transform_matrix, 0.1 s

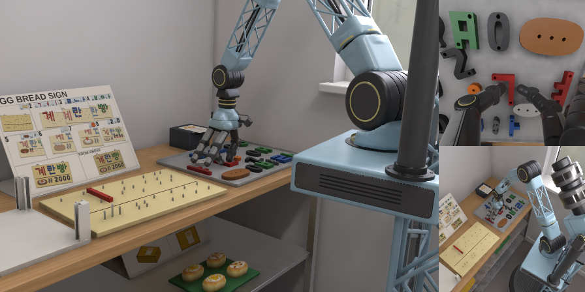R 632 -194 33, 0 0 -100, 10 100 0, 20, tips 0 -23 176, 30 125 157, 0 20 179, -30 123 159. Camera -266 1140 490, 55 -80 -25, -82 -58 3
matrix: -0.995 0.096 0.003 0.632 0.096 0.995 0.001 -0.194 -0.003 0.001 -1.000 0.033; gripper: 0.020; thumb: 0.000 -0.023 0.176; index: 0.030 0.125 0.157; middle: 0.000 0.020 0.179; ring: -0.030 0.123 0.159

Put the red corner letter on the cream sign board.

matrix: -0.995 0.096 0.005 0.632 0.096 0.995 0.000 -0.193 -0.005 0.001 -1.000 0.027; middle: 0.000 0.019 0.179; ring: -0.030 0.126 0.156
